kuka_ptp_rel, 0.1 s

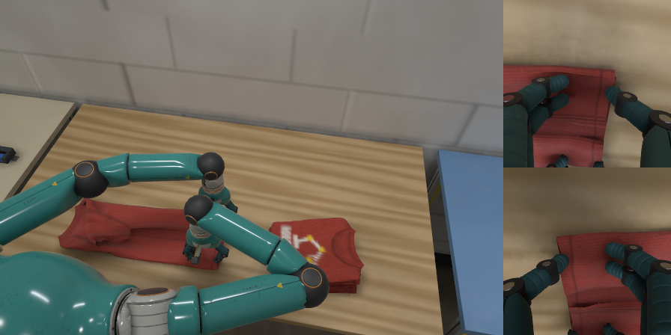R joints 66 80 -31 141 90 -97 -21, 347 -239 26, 0 1 -100, -10 99 1, 40, tips 0 -29 145, 12 28 146, -12 28 147. L joints 127 -4 -81 41 -83 86 -13, 484 -226 29, 1 0 -100, 11 -99 0, 40, tips 0 29 146, 12 -28 147, -12 -28 147. Torso joints 367. Base. Camera -154 -503 1049, 63 17 -76, 25 -97 -1

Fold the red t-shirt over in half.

R: PTP_REL {A1 -0.14, A2 -0.05, A3 -0.11, A4 -0.01, A5 -0.24, A6 0.09, A7 -0.03}
R: GRIP(40.4)
L: PTP_REL {A1 -0.12, A2 -0.04, A3 -0.07, A4 0.02, A5 -0.06, A6 -0.11, A7 0.02}
L: GRIP(39.6)
